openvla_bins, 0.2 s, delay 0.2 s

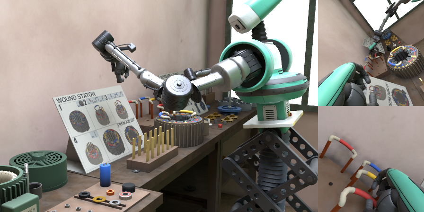R 12 -16 2087, -27 91 31, -84 -38 38, 13, tips 18 27 107, 18 66 108, 6 43 74, -10 40 66, -22 39 60. L -140 -101 1558, 7 89 45, -30 45 -84, 13, tips 18 -27 106, 17 -67 108, 6 -43 74, -10 -40 66, -22 -39 60. Base. Camera 1250, 1 -98 -18

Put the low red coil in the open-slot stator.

128 131 129 128 128 128 14 128 131 128 128 125 128 128 128 128 128 128 128 128 128 128 128 128 128 128 128 128 34 128 128 128 128 128 128 128 128 128 128 128 128 128 128 128 128 128 128
